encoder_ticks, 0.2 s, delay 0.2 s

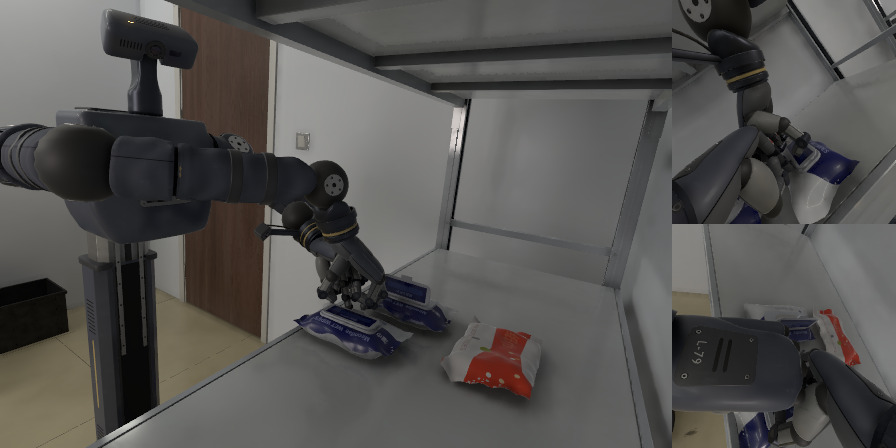R joints 94 12 -96 71 89 -64 18, 597 33 45, -18 -16 -97, 71 66 -24, 27, tips 15 18 106, 16 76 108, 6 44 74, -10 40 67, -21 39 60. L joints 47 33 -58 116 6 -64 56, 588 49 48, 50 -16 -85, -81 25 -53, 0, tips 21 -44 80, 17 -51 125, 6 -44 74, -10 -40 66, -22 -39 60. Torso joints 698. Camera 896 -475 328, -54 81 -22, 82 56 7
3114,2181,957,2859,3059,1318,2254,27,15,18,106,16,76,108,6,44,74,-10,40,67,-21,39,60,2582,2423,1385,3372,2113,1325,2681,0,21,-44,80,17,-51,125,6,-44,74,-10,-40,66,-22,-39,60,698

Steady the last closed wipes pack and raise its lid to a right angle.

3118,2187,936,2860,3067,1332,2247,27,15,18,107,17,76,108,6,43,74,-10,40,66,-21,39,60,2589,2418,1368,3350,2121,1325,2683,0,21,-44,81,18,-44,122,6,-44,74,-10,-40,66,-22,-39,60,698
